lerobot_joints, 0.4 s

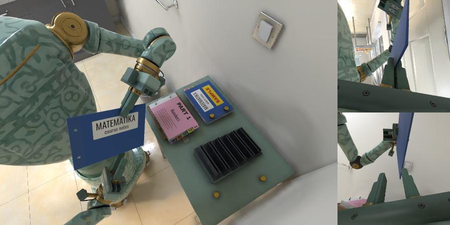R joints 69 28 -122 91 -98 -89 -8, 376 8 195, 9 82 57, 78 -41 47, 30. L joints 45 41 -19 124 139 -95 -23, 371 99 350, -9 -90 -43, 91 -25 32, 2. Torso joints 343. Base. Camera 637 -45 750, -32 42 -85, 87 49 -8
{"right_j1.pos": 69.0, "right_j2.pos": 28.2, "right_j3.pos": -122.0, "right_j4.pos": 91.3, "right_j5.pos": -98.2, "right_j6.pos": -89.1, "right_j7.pos": -8.3, "right_grip.pos": 28, "left_j1.pos": 45.2, "left_j2.pos": 41.2, "left_j3.pos": -19.0, "left_j4.pos": 124.5, "left_j5.pos": 138.8, "left_j6.pos": -95.3, "left_j7.pos": -23.3, "left_grip.pos": 2, "t1.pos": 342.7, "forward.pos": 0.0, "left.pos": 0.0, "turn_left.pos": 0.0}

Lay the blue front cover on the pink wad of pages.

{"right_j1.pos": 67.0, "right_j2.pos": 28.9, "right_j3.pos": -120.4, "right_j4.pos": 89.8, "right_j5.pos": -99.1, "right_j6.pos": -95.2, "right_j7.pos": 1.4, "right_grip.pos": 28, "left_j1.pos": 44.2, "left_j2.pos": 36.8, "left_j3.pos": -20.1, "left_j4.pos": 126.7, "left_j5.pos": 142.2, "left_j6.pos": -97.2, "left_j7.pos": -27.9, "left_grip.pos": 0, "t1.pos": 343.4, "forward.pos": -0.1, "left.pos": 0.1, "turn_left.pos": 0.0}
